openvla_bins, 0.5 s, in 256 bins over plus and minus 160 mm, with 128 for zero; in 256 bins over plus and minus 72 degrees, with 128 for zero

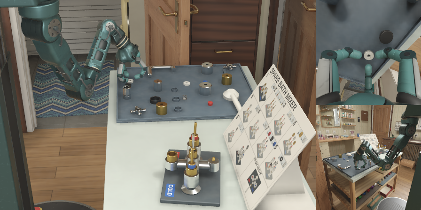R -115 -107 2132, 6 87 49, -100 4 5, 36, tips 0 -26 136, 23 13 137, -23 13 137. Base. Camera 956, -1 -88 -48

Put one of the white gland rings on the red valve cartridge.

128 137 132 128 128 128 63 128 128 128 128 128 128 128 128 128 128 128 128
